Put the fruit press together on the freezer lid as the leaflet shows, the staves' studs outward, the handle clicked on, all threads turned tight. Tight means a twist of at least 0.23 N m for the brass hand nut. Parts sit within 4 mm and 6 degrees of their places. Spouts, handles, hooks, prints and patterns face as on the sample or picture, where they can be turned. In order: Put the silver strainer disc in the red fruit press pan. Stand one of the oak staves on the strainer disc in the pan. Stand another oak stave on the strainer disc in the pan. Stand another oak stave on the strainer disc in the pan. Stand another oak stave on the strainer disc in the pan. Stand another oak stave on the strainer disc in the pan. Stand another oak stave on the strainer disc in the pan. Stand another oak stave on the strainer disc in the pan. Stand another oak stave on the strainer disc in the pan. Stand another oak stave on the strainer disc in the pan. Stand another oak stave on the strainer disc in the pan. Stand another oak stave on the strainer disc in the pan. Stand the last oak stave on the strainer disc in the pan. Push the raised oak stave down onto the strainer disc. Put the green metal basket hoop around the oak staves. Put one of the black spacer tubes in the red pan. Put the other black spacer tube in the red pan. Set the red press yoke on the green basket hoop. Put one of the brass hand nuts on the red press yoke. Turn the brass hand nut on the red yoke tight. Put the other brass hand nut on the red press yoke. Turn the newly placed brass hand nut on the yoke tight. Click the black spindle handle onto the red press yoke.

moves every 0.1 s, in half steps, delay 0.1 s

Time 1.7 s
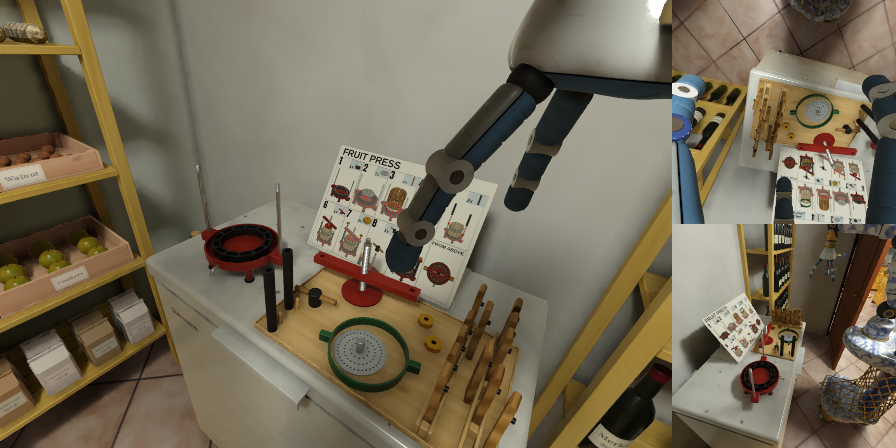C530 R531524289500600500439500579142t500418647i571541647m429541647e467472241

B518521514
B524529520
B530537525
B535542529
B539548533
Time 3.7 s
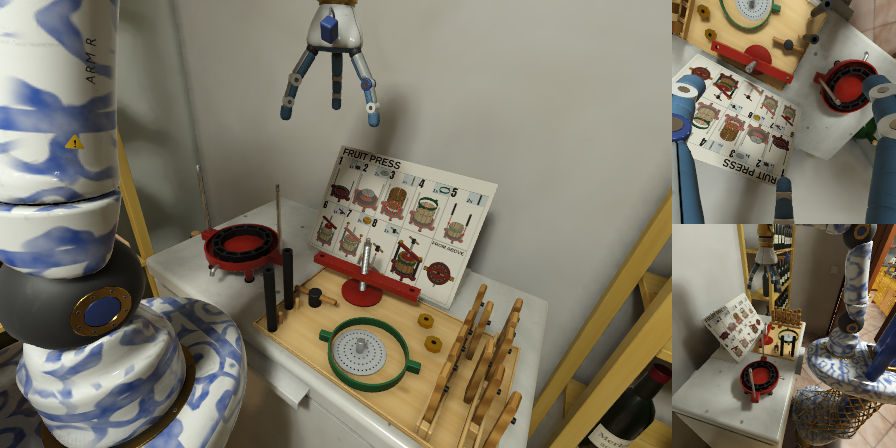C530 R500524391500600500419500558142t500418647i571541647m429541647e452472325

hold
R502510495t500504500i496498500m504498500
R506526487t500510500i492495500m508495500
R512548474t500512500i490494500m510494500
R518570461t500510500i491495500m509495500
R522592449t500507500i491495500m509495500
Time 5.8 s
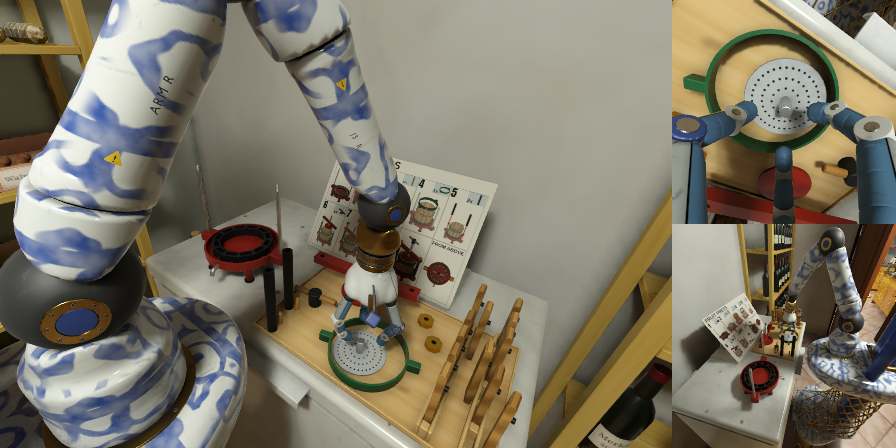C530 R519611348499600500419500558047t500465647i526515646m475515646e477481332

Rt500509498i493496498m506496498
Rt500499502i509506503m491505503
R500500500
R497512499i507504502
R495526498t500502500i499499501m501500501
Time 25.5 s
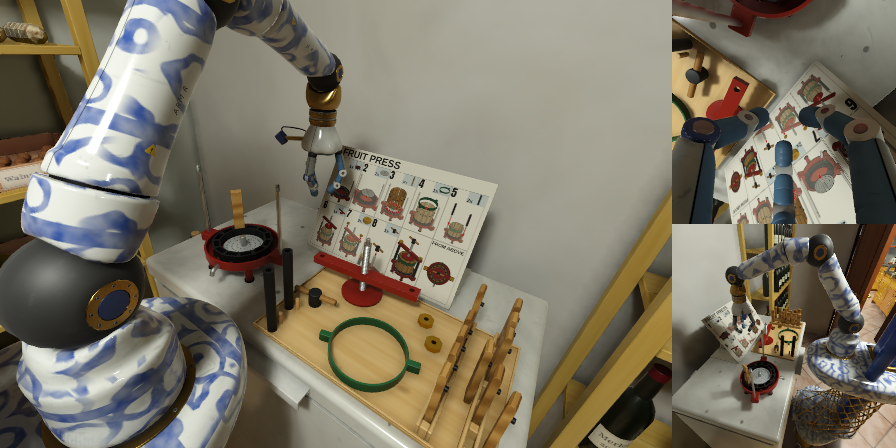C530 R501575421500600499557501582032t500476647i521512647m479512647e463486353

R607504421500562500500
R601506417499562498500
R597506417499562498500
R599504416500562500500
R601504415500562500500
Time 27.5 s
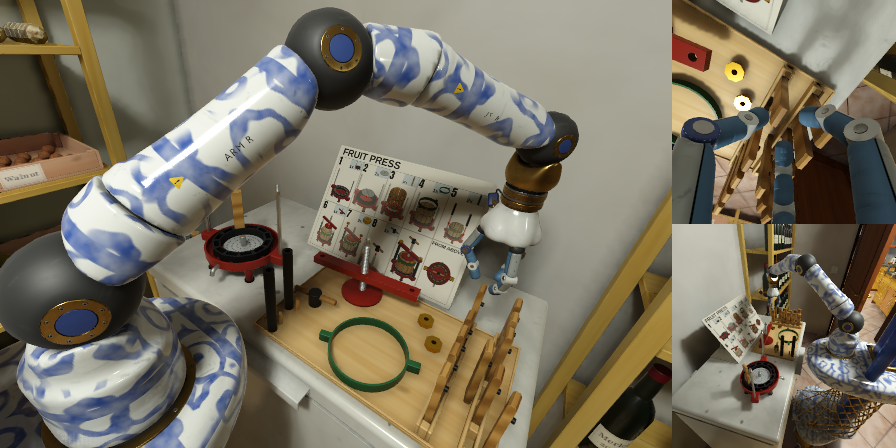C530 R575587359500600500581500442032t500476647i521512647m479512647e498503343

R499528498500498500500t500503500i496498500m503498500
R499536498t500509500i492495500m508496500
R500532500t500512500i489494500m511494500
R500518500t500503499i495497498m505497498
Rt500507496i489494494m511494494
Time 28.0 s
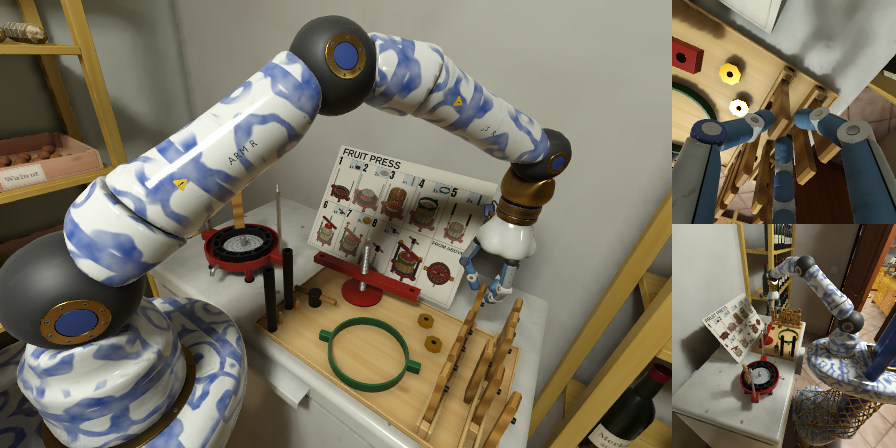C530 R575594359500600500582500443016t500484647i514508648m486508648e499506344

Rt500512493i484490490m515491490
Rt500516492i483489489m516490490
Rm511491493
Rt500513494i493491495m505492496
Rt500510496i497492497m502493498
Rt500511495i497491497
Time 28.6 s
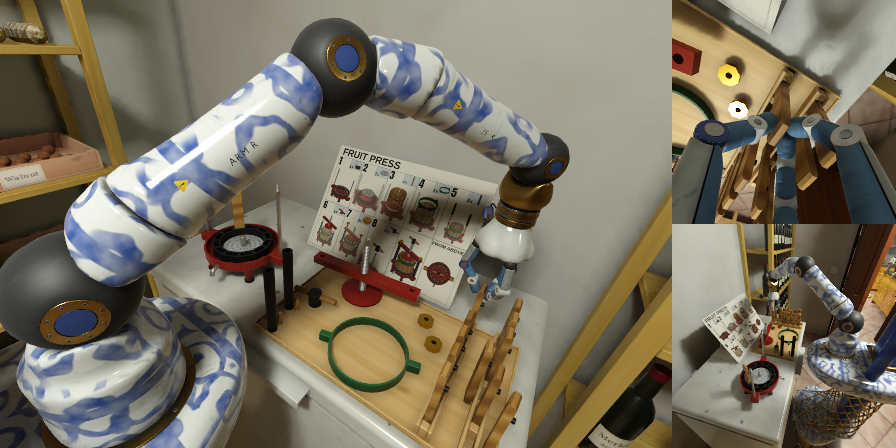C530 R575595359500600500582500443008t500485646i508507645m492507644e499506344

R499498498i497491496m502492497
R499488498
R500472500
R499448503
R492428507500496500500t500513493i497490496m501492497
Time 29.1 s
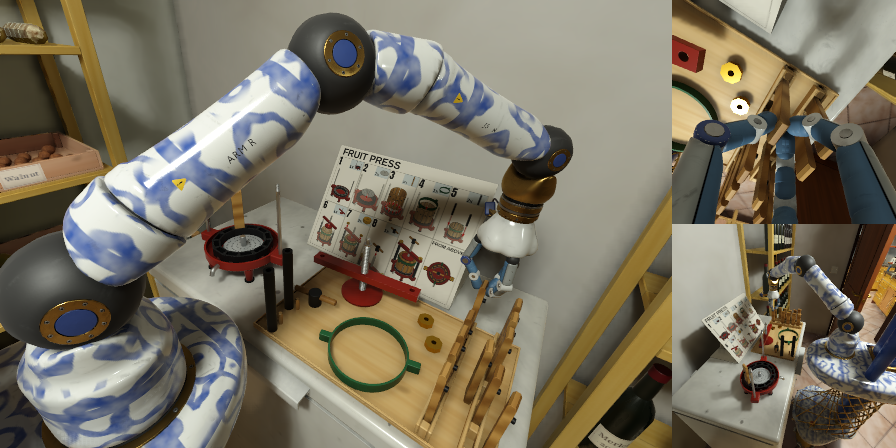C530 R575589359500600500582500443008t500484646i508507645m492506644e498504343

R467424532500482500500
R440434561498468501500i498490497m501492498
R419452581496456501500t500514493i498490496m501491498
R410466589494452502500t500515492i496488495m503490496
R403472590495448504500t500516491i494487494m505489495
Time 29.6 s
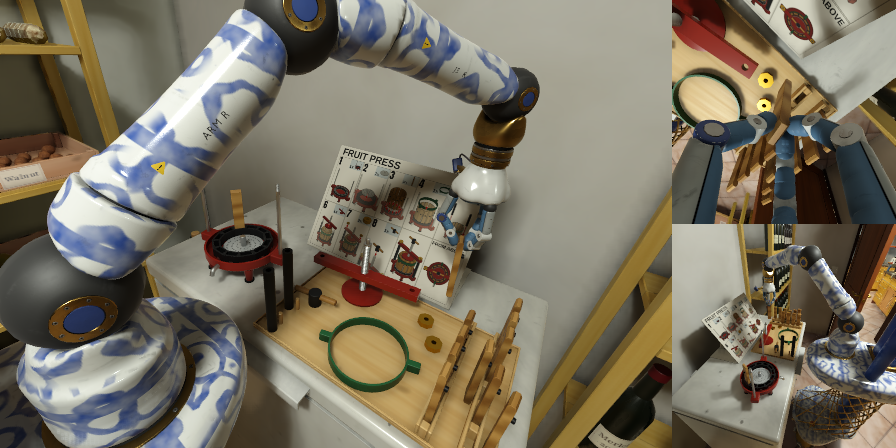C530 R559574375500600498595499469008t500484646i508506644m492506644e485493346

R399474585497448503500i494487493m505488494
R395472580499448503500t500515493i496488495m503489497
R391472575499448503500t500513493i498489496m500491497
R387472570500448504500t500515492i497488495m502489496
R387472564500448504500t500514493i498490496m500491497
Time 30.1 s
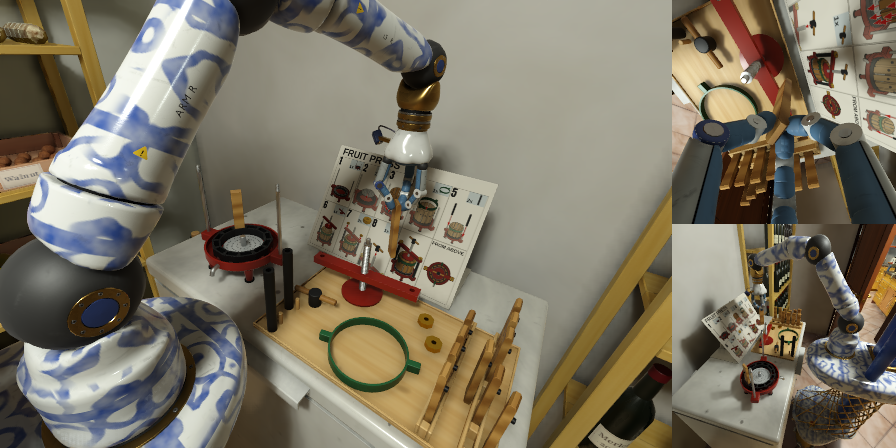C530 R531567396500600496598501517008t500483646i508505644m492505644e470485348

R384470561500448504500t500516492i496489495m502490496
R381472557500448504500t500514493i498490497m500491498
R382472555500448504500t500516492i497489496m502490497
R382474555501448504500t500514493i498490497m500491498
R382472555501448502500t500516492i496489495m502490496
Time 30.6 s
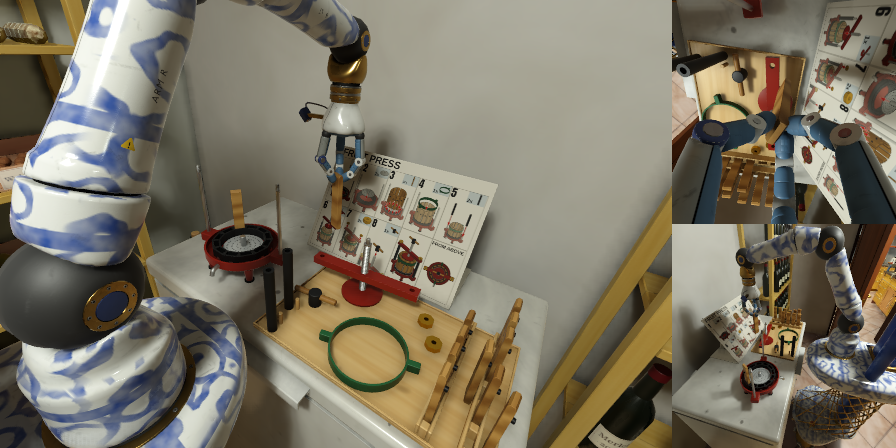C530 R500559411500600495579503561008t500483646i508505645m492505644e458480346

R382472555499450503500t500515492i498490496m500491497
R382472555500450504500t500513493i500491497m499493498
R382474555501448504500
R385474552501450504500t500515493i499491497m500492498
R389474550500452504500m499492499
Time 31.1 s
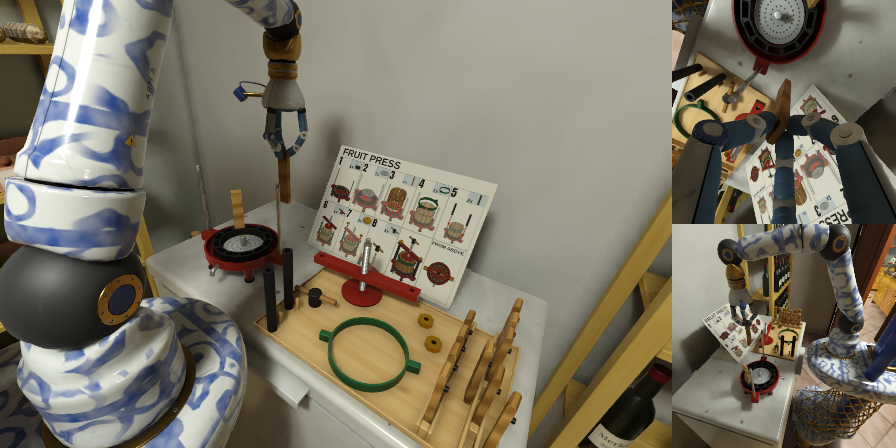C530 R468552426500600495542504590009t500484646i509506644m491506644e450481350

R404478545500458504500t500516492m500492498
R423482535501466504500t500515492
R449488523501476502500t500516492i497489496m502490497
R469492514501486502500t500514493i499491497m499492498
R486498507t500513493
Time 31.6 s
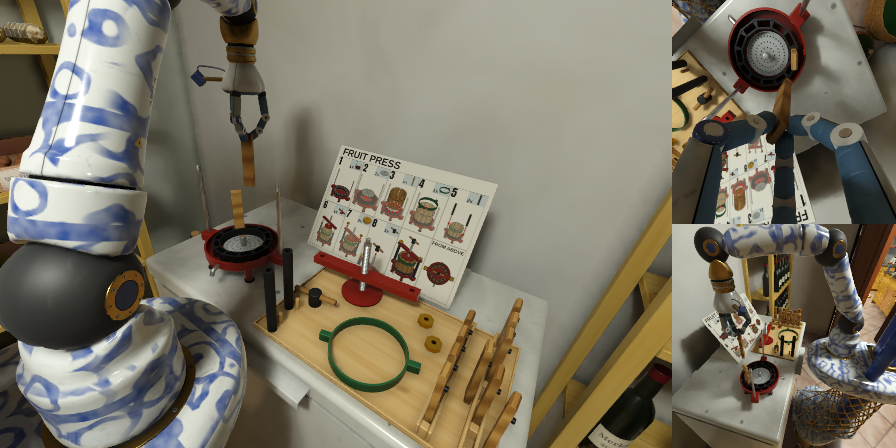C530 R450548434500600495516505599008t500484646i509506644m491505644e446484356

hold
Rt500514493
hold
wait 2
R498512501500498496500
R496528500502496493500
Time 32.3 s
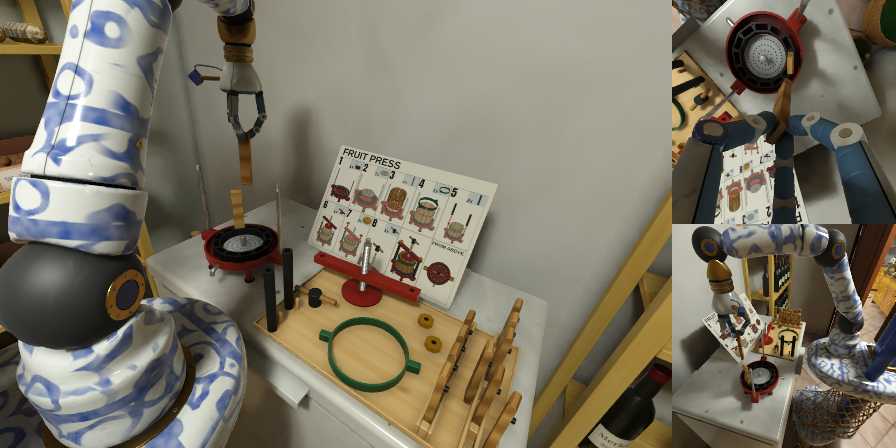C530 R450548435499600495515505599009t500484646i509506644m491506644e445484356

R496556500500498494500
R498580501t500516492m500492498
R499594503e492510514
R498594501t500517491i497489496m502490497
R499574498i495488495m504489496
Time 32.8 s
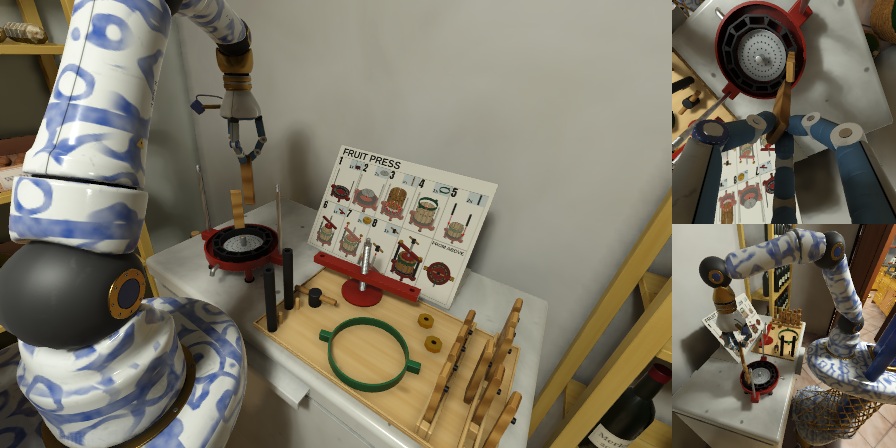C530 R449567435503600495514505599009t500484646i509506644m491506644e444486359

R502554499t500518490i495487494m504488495
R502536499
R500524500t500516492i498489496m501490497
R500522500t500513494i500492498m499493499
R500524500
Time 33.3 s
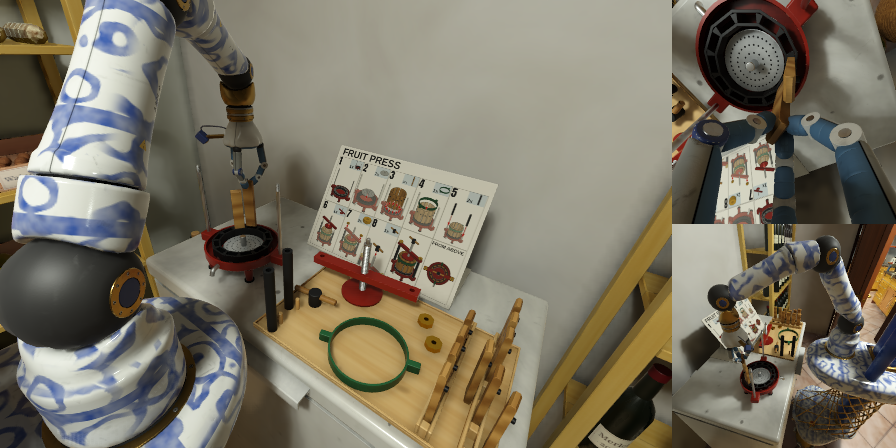C530 R449579435503600495514504599008t500484646i508505645m492505644e444488361

R500526500
R500524500t500516492m499492498
R500514500
R500504500
Rt500514493
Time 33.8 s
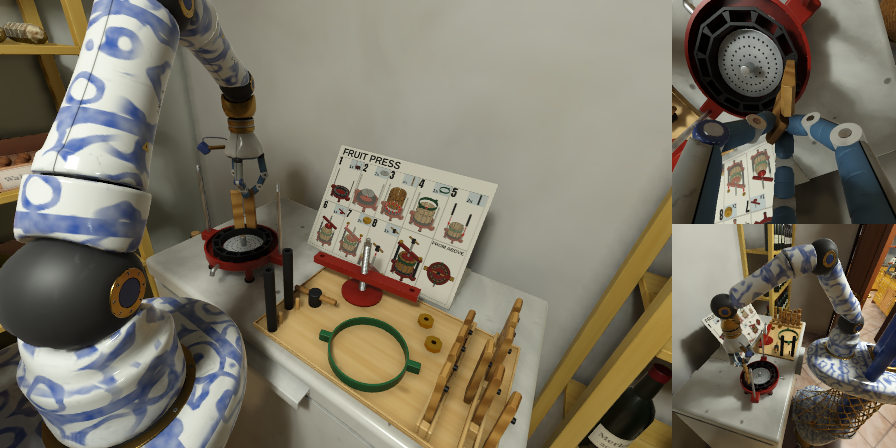C530 R449585435503600495514504599009t500484646i509506645m491506645e444489363

hold
Rt500511495i498495498m501496499
R500498500t500504498i500498499m500498499
Rt500499500i501500500m499500500
R500498500i502500500m498500500
Rt500498500i502501500m498501500
Rt500498499i503501500m497501500
Rt500496499i505502500m495502500
Ri504501500
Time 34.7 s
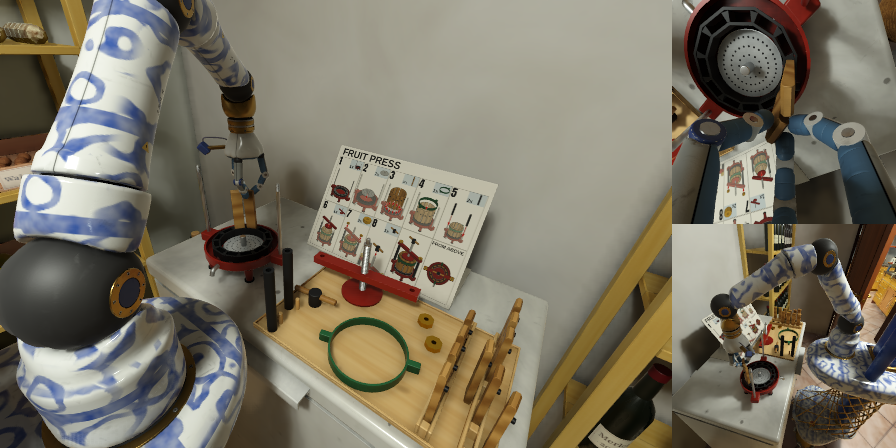C530 R449584435503600495514504599015t500480646i511507645m489507644e444489363

Rt500499500i505503501m495503501
Rt500500501i505502502m495502502
R500496500t500499501i506503502m494503502
R500488500t500498501
R499474498i503502500
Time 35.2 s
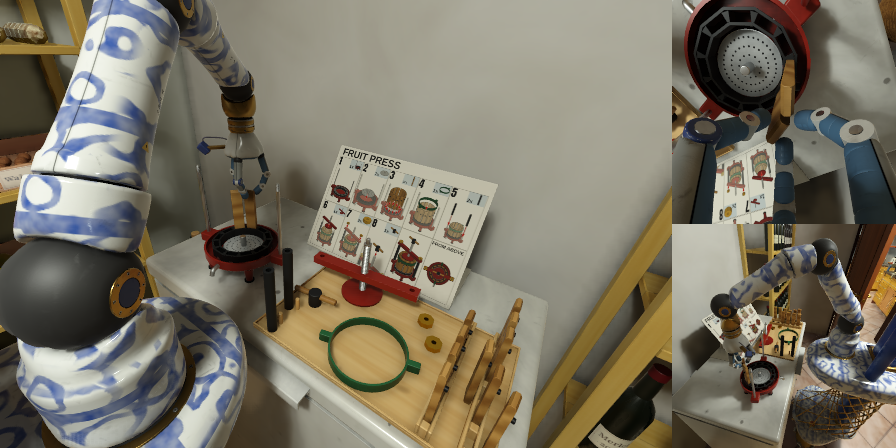C530 R449584435503600495514504599027t500477646i518511646m482511646e444489363

R502450493t500499500i502501500m498501500
R504430483500504500500
R512426453502516499500
R519438418504530499500
R524466388504540500500
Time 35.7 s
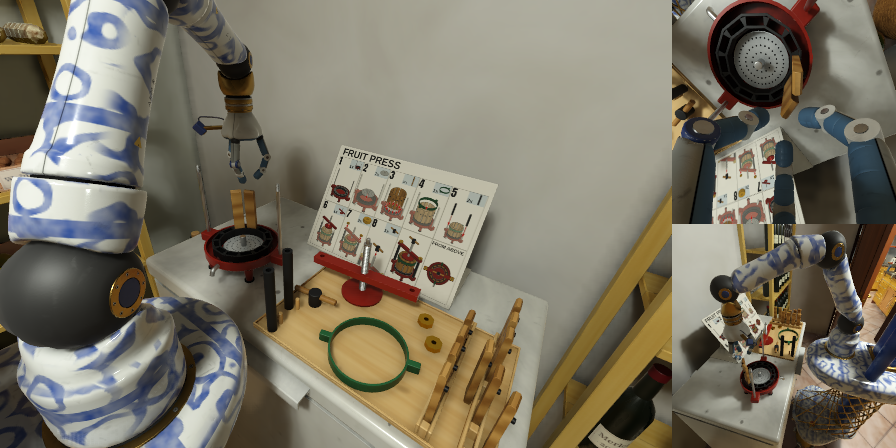C530 R451569428503600497522503598031t500476647i520512647m480512646e444480350

R530494374503544501500
R538510373501546502500
R543512375501548502500
R555512379503550501500
R565514384501552502500
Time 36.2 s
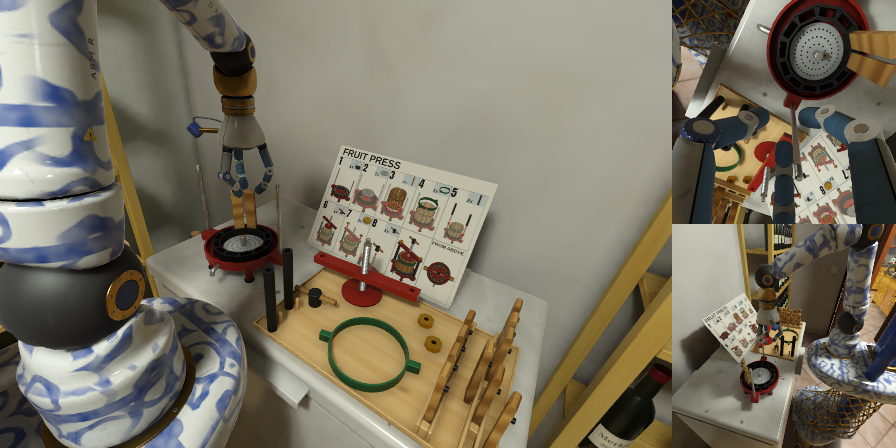C530 R460568396501600500559499581031t500476647i520512647m479512646e443470321

R576514390498552501500
R585514396498552501500
R590512402500552500500
R595512407500552500500
R602514413497552499500
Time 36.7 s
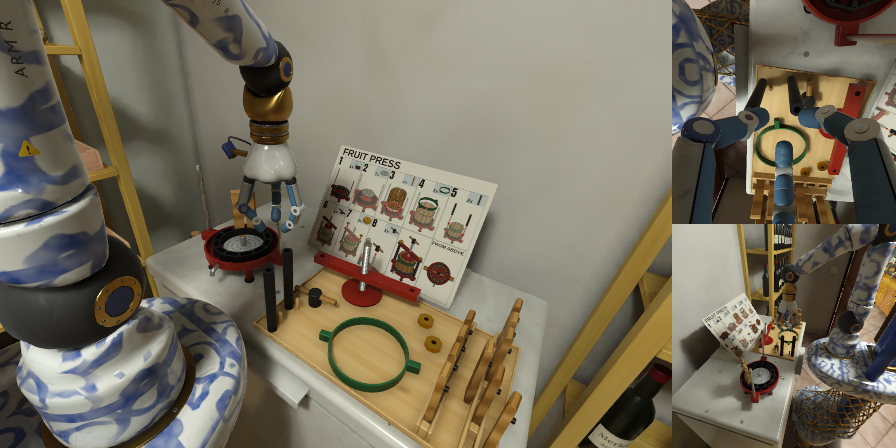C530 R481571368500600502589500545031t500476647i520512647m479512646e442469307

R605514416497552499500
R605512416497552499500
R605512416497550499500
R605512416497550499500
R605514416497552499500
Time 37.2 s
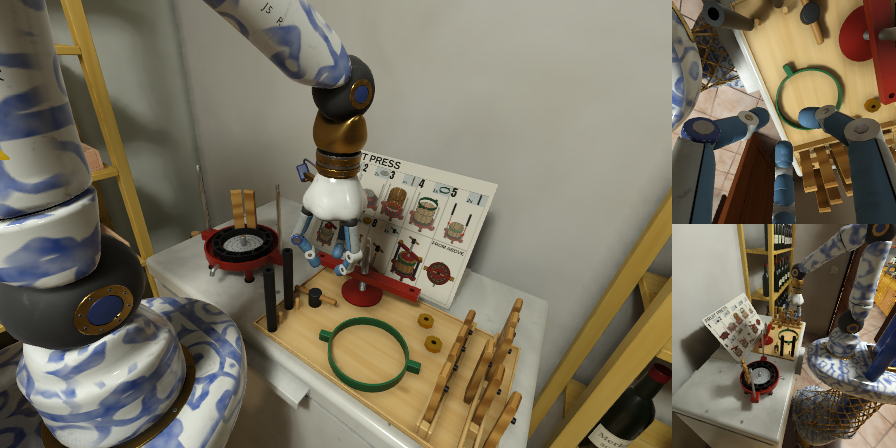C530 R508574346499600501600501500031t500476647i520512647m479512646e448470313

R607514415497552499500
R607514415497550499500
R605512416499550496500
R598516421499548496500
R577530437497538499500
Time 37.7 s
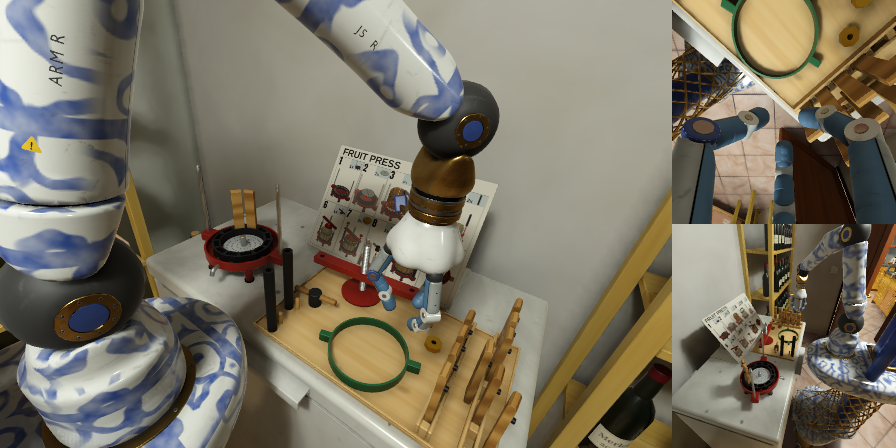C530 R535578324500600501590501456031t500476647i520512647m479512646e467475323

R552544457497524499500
R528544477499512498500
R510532492
R501518497499502498500
R500506500
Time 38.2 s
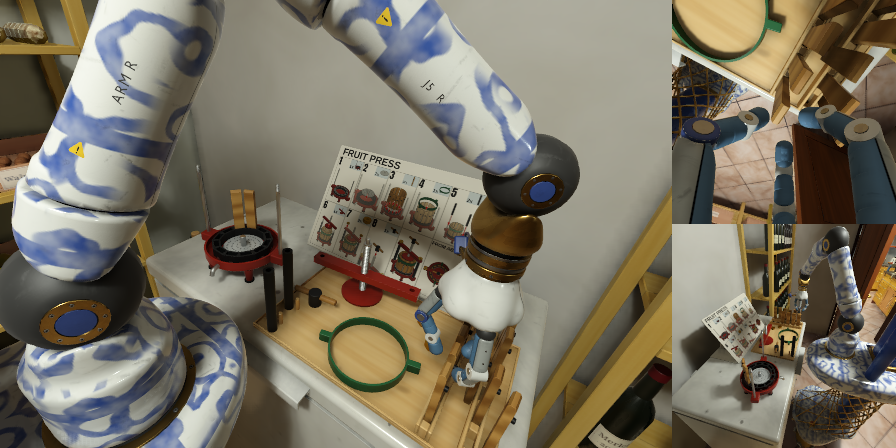C530 R544587316500600500582501442031t500476647i520512647m479512646e477480327

hold
hold
R501514497
R500528496t500503500i498499500m502499500
R500534496t500508500i493496500m507496500
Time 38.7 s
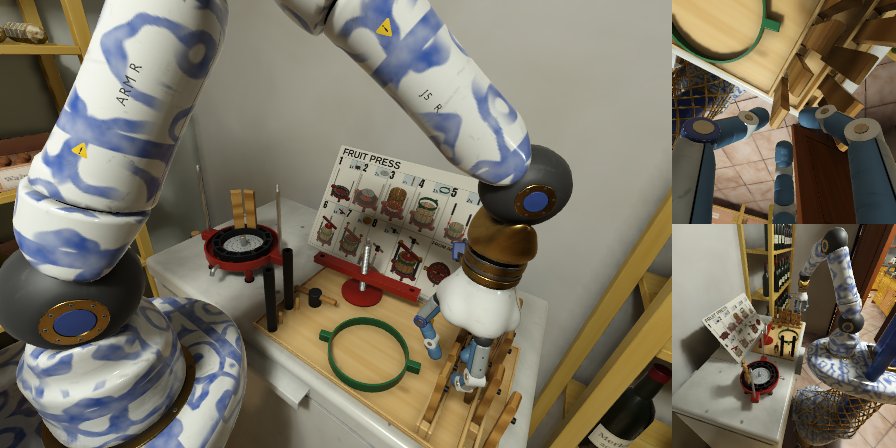C530 R544590316500600500581500442031t500477647i520512647m480512646e478481327

R499532498t500512500i490494500m510494500
R498520501t500506500i495497500m505497500
Rt500504498i494496497m506497497
Rt500509495i489493493m511493493
Rt500514492i483489489m517489489
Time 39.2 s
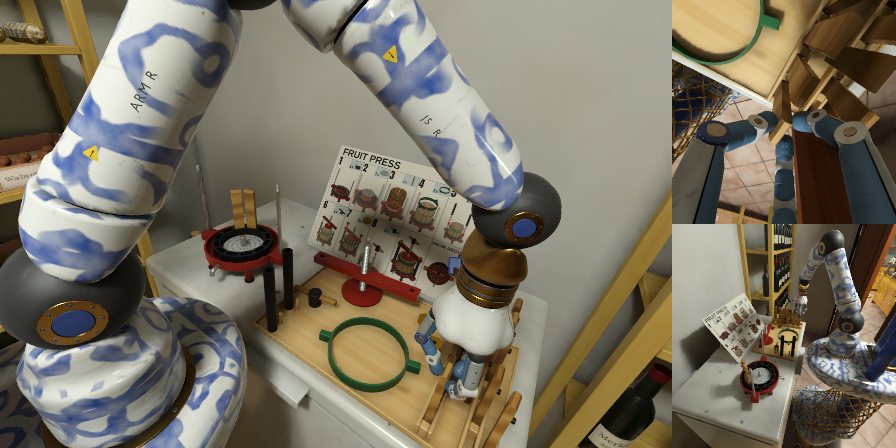C530 R544594316500600500581500442014t500485646i513508646m488508645e480482328

Rm514490491
Rt500515492i488490492m511490493
Ri491490493m508490494
Ri492489494
R500498500
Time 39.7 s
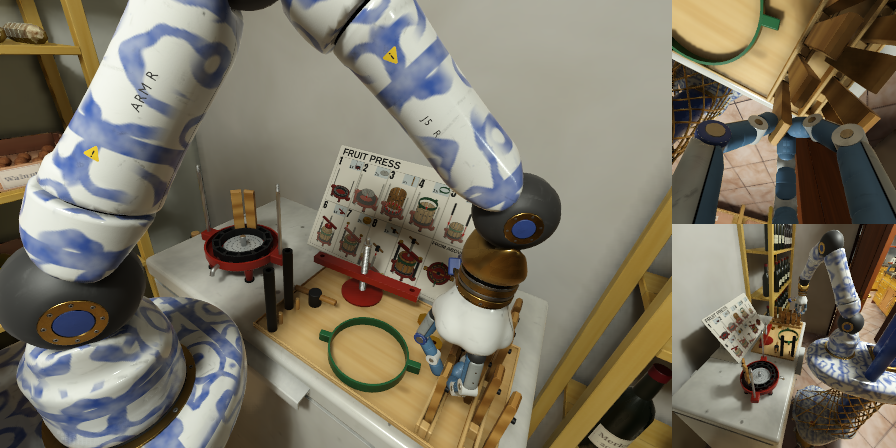C530 R544594316500600500581500442008t500485646i508507644m492507644e480482328

R500488500m508489494
R500474500i492488493m507488494
R500448500
R498424501500498500500
R493400505500494500500i493487493
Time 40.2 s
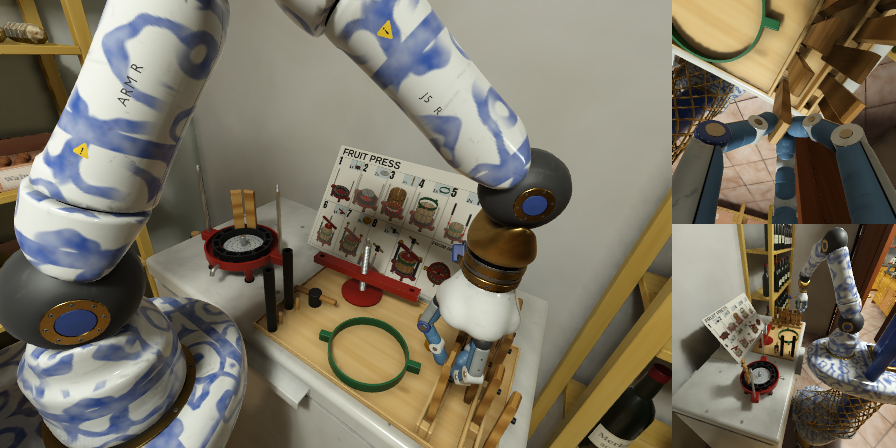C530 R544584316500600500582500442008t500485646i508507644m492507644e475479326

R484388514500488500500
R461398538498470501500i494487494m506488494
R438418562498450501500
R419446581498436501500
R410468591498428501500
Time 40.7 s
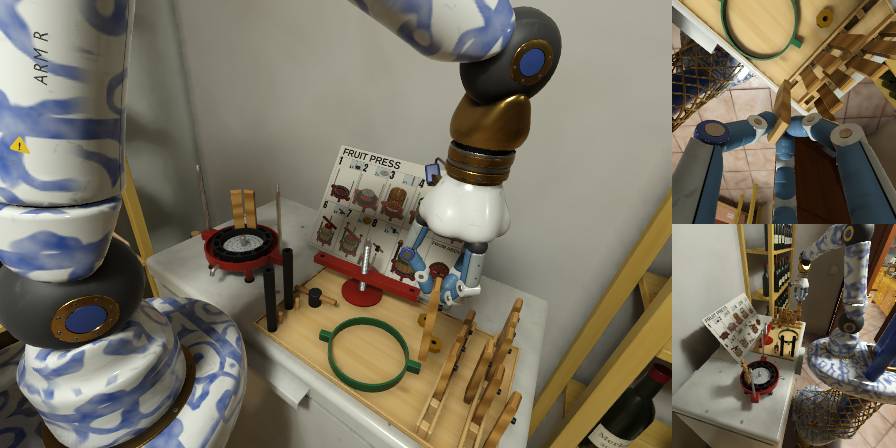C530 R532561328501600500596499472008t500484646i508506644m492506644e455471316

R407480594498424501500t500517492i495488494m505488495
R405482595498424501500
R405482593499426503500t500515492i488492491m512492491
R405482593499426503500
R405482595499424503500
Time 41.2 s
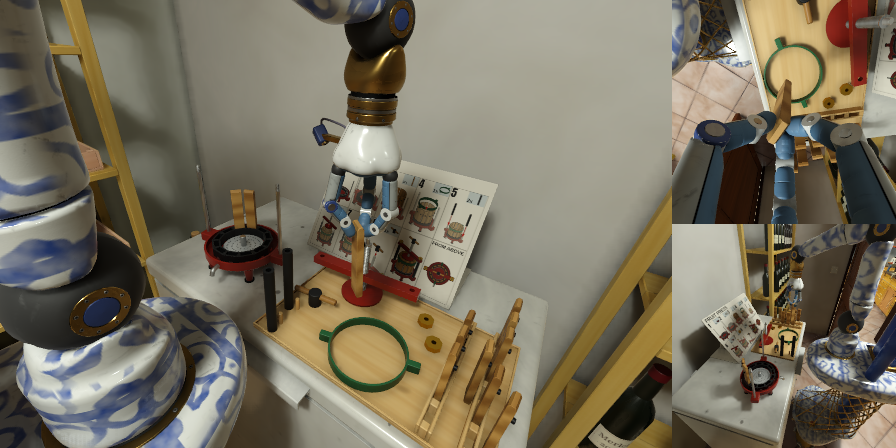C530 R508555353503600499592498539007t500485646i507507643m493507643e443469307

R405484595499424503500
R405484595499424503500
R405482595499424503500
R405482595499424503500
R405482595499426503500
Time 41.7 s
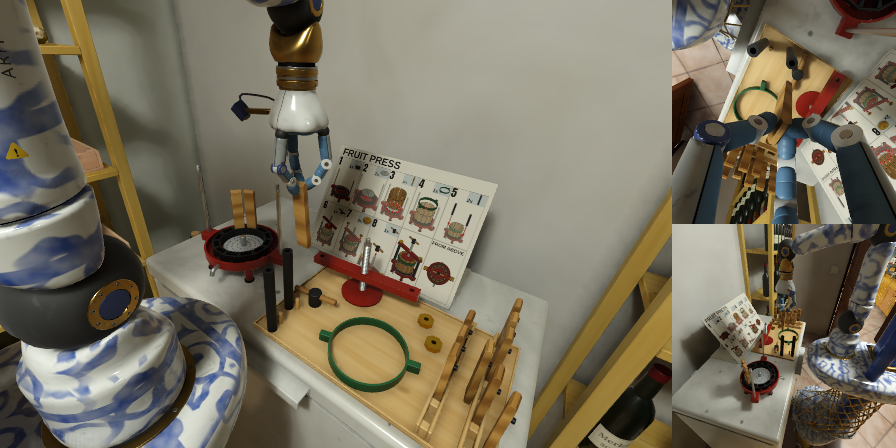C530 R483550377503600498547500588007t500485646i506507643m494507643e442469310

R405482595499426503500
R407482594499426503500
R407482594499426503500
R405482595497424503500
R406482593496426501500
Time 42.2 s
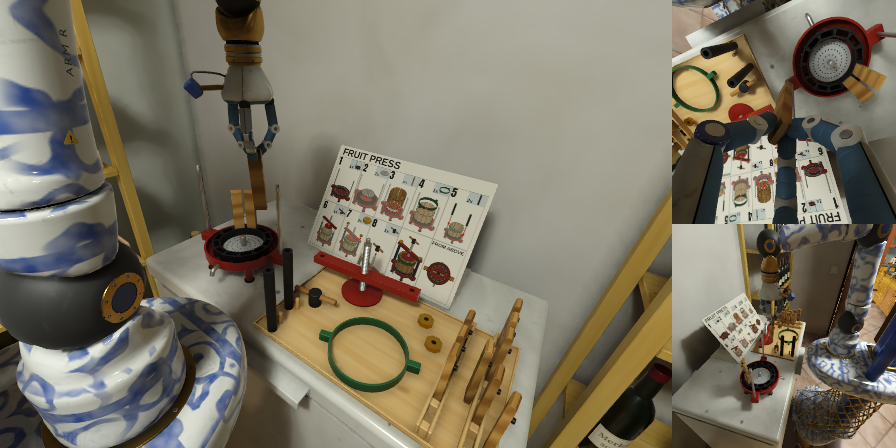C530 R459545402504600497481503598007t500485646i506507643m494507643e443471325

R407484594498426501500
R410484591499428503500e485524580
R418488582499434503500
R435504565499448503500
R454522547501462502500
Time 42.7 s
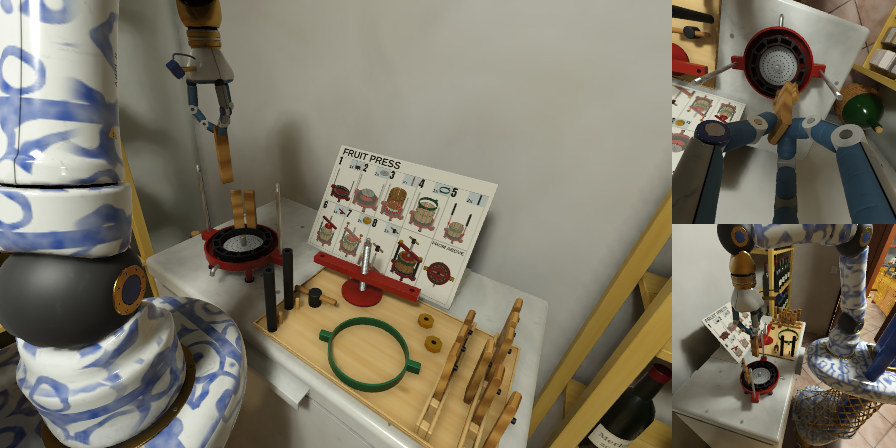C530 R437543424505600497428506569007t500485646i506507643m494507643e440478345

R476530526501480502500
R493528509
R500516500
hold
hold
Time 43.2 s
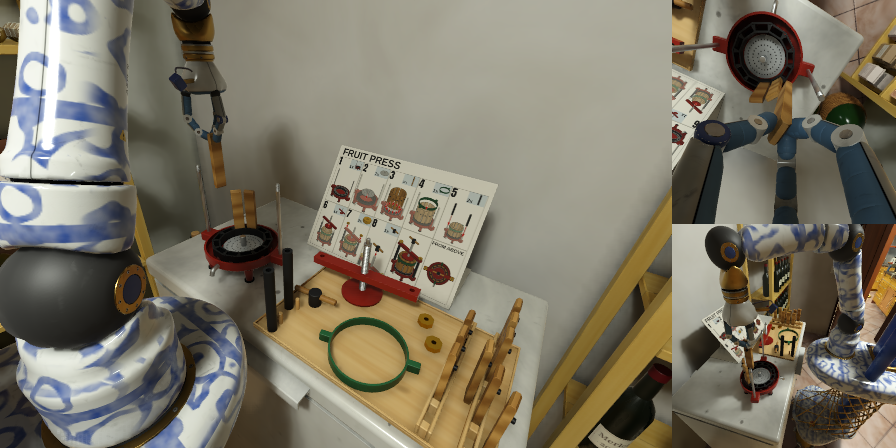C530 R433548428504600497422505562007t500485646i506507643m494507643e439479349

hold
R503514501
R503532501499500498500
R503558501
R500580500
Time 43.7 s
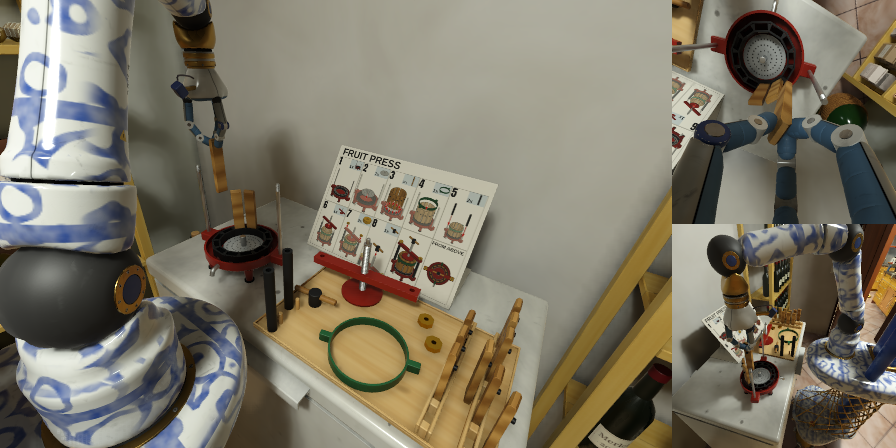C530 R434555428505600497422506562007t500485646i506507643m494507643e439480350

R500594500
R500594500
R500576500
R500554500
R502534499
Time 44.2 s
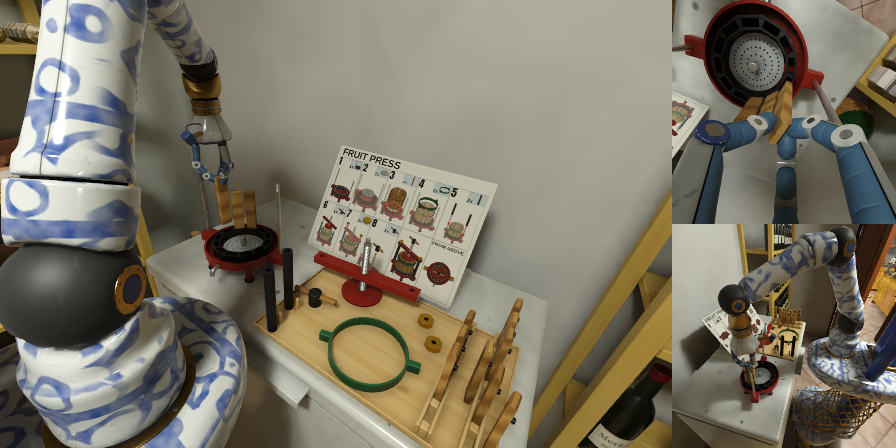C530 R434576428505600497422506563007t500485646i506507643m494507643e439483355

R502526499
R500524500
R499524498
R500524500
R500522500
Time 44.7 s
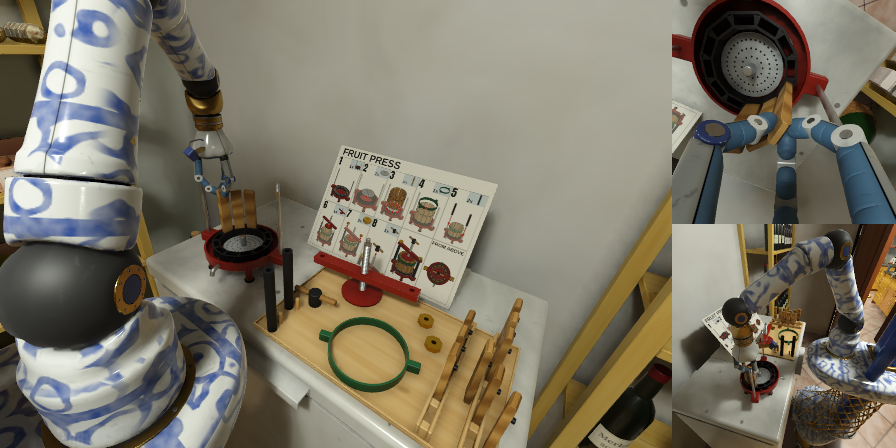C530 R434583428505600497422506562007t500485646i506507643m494507643e439485357

R500514500
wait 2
Rt500514493i490491493m510491493
R500498500t500509495i495494496m505494496
Rt500500499i505500501m495500501
Rt500494500i512504503m488504503
Rt500493501i513504504m487504504
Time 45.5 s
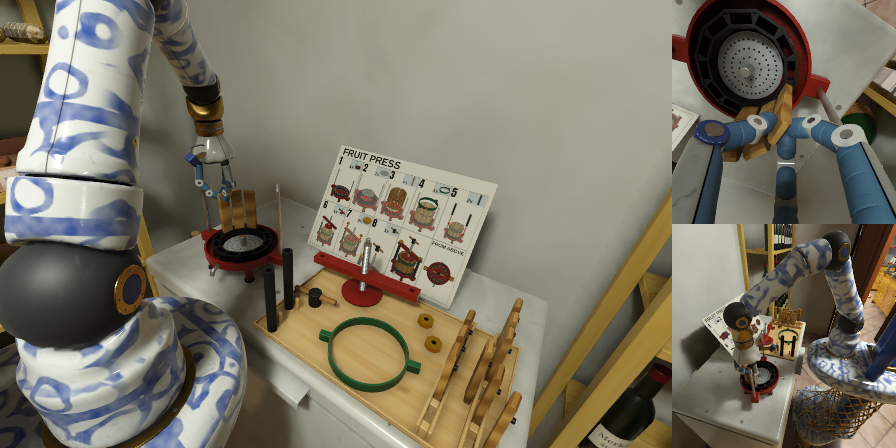C530 R434585428505600497422506563010t500483646i508507644m492507643e439485358

Rt500494501i513504503m487504503
Rt500497500i505502501m495502501
Rt500499500i501501500m499501500
Rt500501500
hold
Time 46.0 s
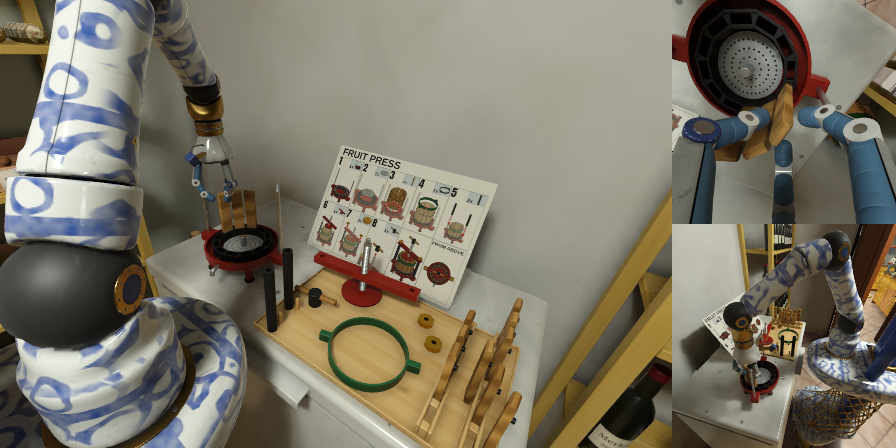C530 R434585428505600497422506563030t500477646i520511647m480511647e439485358

Rt500499500i501500500m499500500
R500490500
R501478497
R504456492500504500500
R508438482500512500500
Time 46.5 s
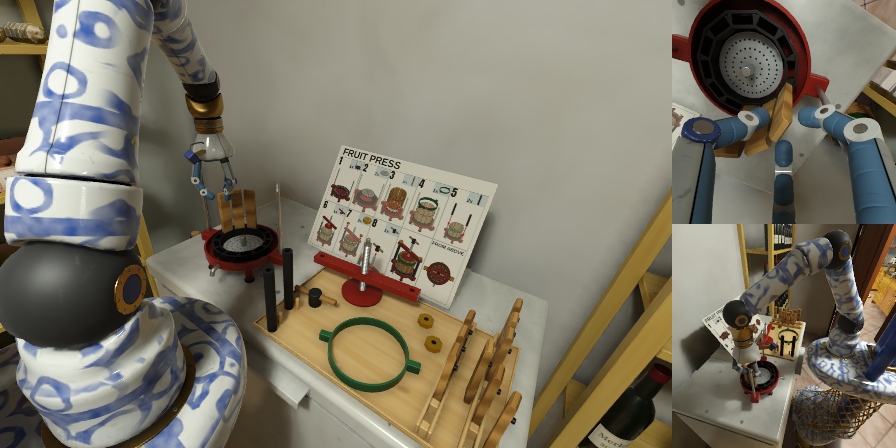C530 R434582428505600497422506563031t500476646i521512647m479512647e439484356

R523450449502530499500
R537476411504548500500
R548494388505560502500
R553500380503566503500
R558504380501570504500
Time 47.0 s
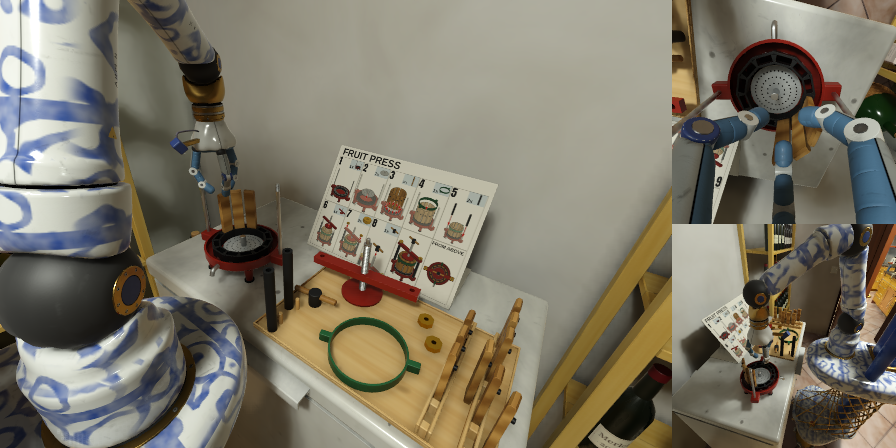C530 R443574408503600499451502587032t500476646i521512647m479512647e441473333

R565506384501572502500
R576506390501574502500
R586506399500574500500
R595506407500576500500
R602506413498576501500
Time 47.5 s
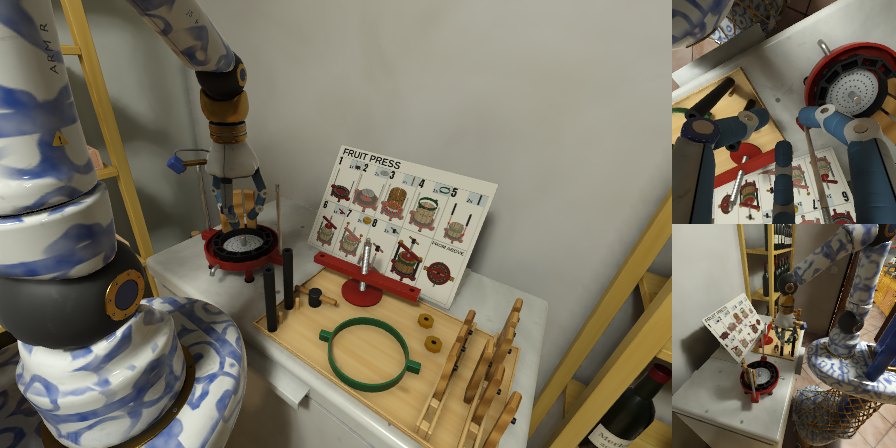C530 R462575379501600501516499599032t500476646i521512647m479512647e441469311

R609504421498576501500
R614504428498576501500
R617504431497576499500
R618506432497576499500
R620506434497576499500
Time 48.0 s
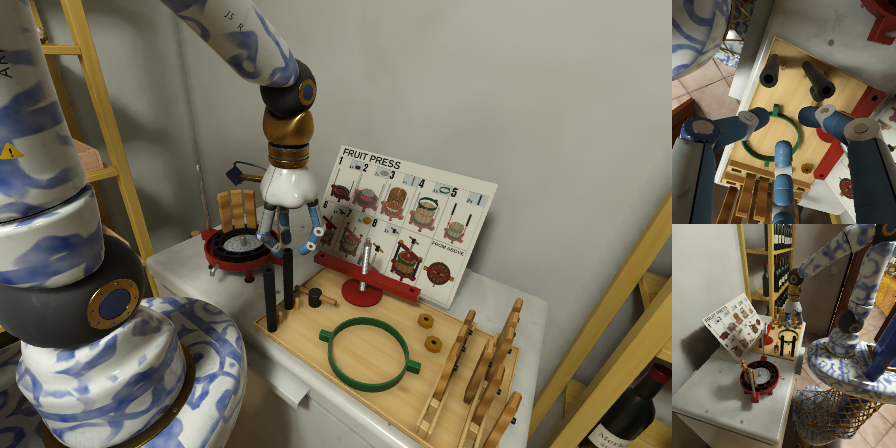C530 R490576359499600501575500566032t500476646i521512647m479512647e444469310

R621506436499576496500
R619506434499574496500
R620504434497574499500
R622504433497574499500
R620506434497576499500e570528555
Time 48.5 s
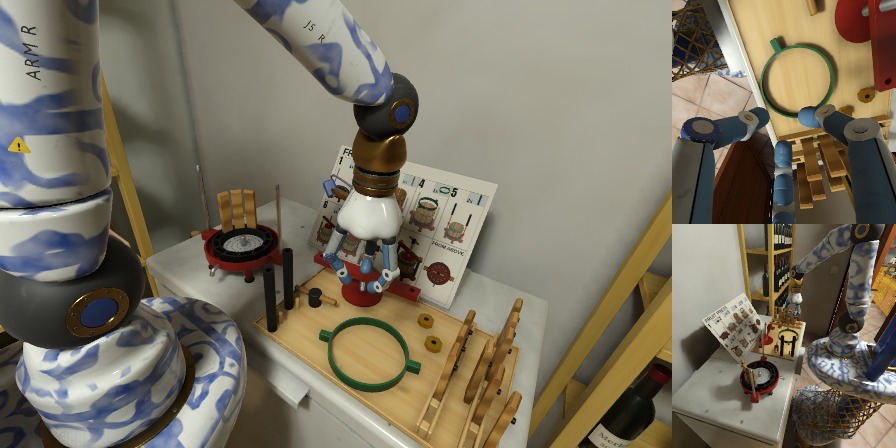C530 R521577342499600501600501503032t500476646i521512647m479512647e458472322

R615506436499574496500e575534551
R610506440499568496500
R590520449499554498500
R563540464499538498500
R533542481499522498500
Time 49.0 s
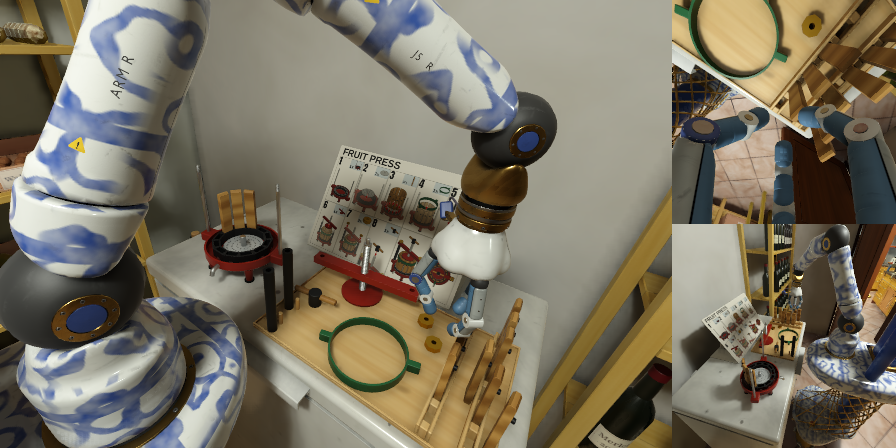C530 R548581326499600501585501447032t500476646i521512647m479512647e477482332

R514534493
R504520499
R500508500499500498500
hold
hold
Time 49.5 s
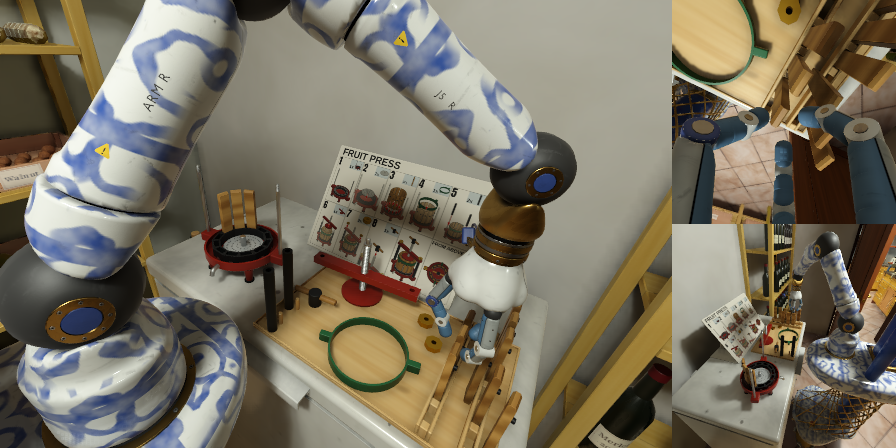C530 R550587325500600500581500442032t500476646i521512647m479512647e480484333

R501514497
R500528496t500502500i497499500m503499500
R499534498t500508500i492496500m507496500
R500532500t500512500i489494500m511494500
R500520500t500505500i497498499m503498499
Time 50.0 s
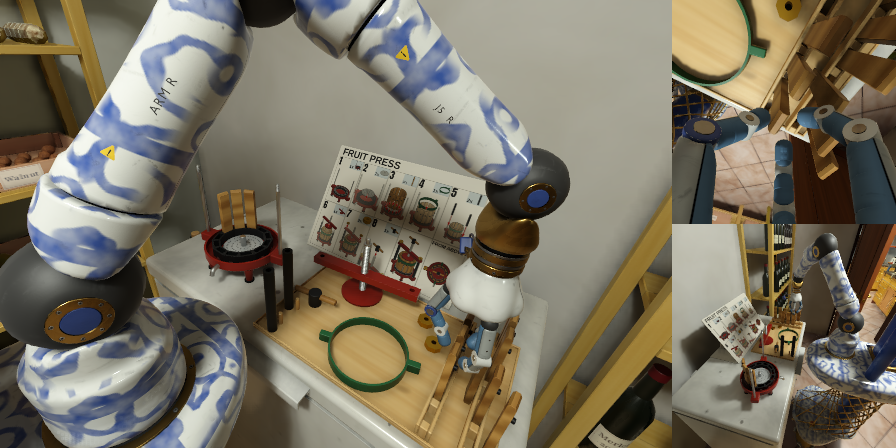C530 R550593324500600500582500442023t500481647i517510647m483510647e483486334

Rt500504498i493496497m507496497
Rt500509495i488492492m512493493
Rt500514492i482489488m518489489
Ri484489490m514490491
Rt500515493i488490493m510490493
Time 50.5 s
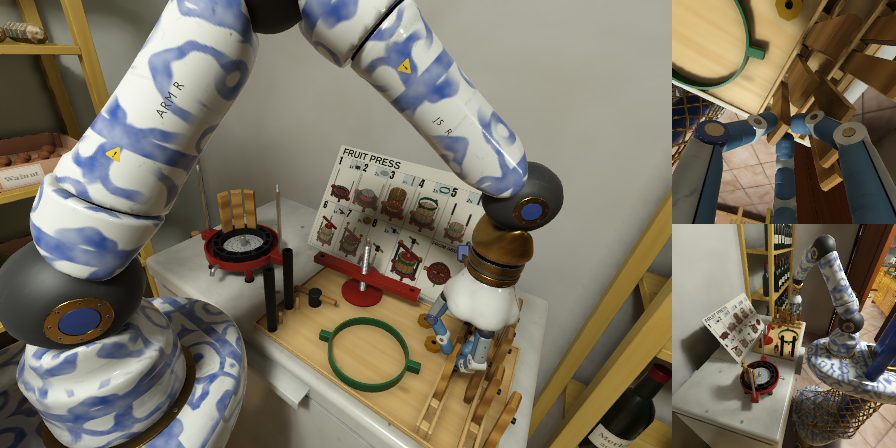C530 R550595324500600500582500442008t500485646i508507644m493507644e483486334

Rt500515493i491490494m508490494
Rt500510495i497492497m503492497
R500498500t500510495m503492497
R500488500t500511495i498491497m503492497
R500474500t500512494m503492497
